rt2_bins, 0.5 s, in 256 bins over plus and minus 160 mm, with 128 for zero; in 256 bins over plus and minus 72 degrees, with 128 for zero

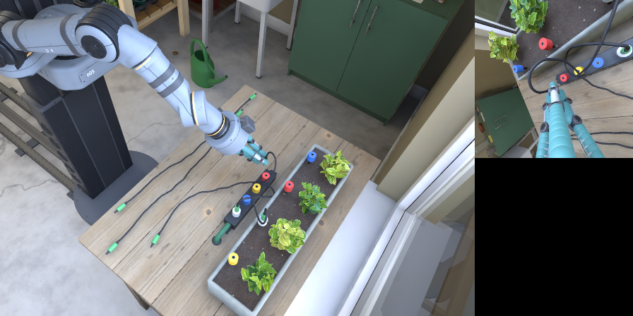R 645 127 128, 43 44 -79, 29 -89 -35, 15. Base. Camera 907 -414 973, -31 48 -82, 80 60 5

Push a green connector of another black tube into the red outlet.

0 138 126 112 127 126 130 254 128 128 128
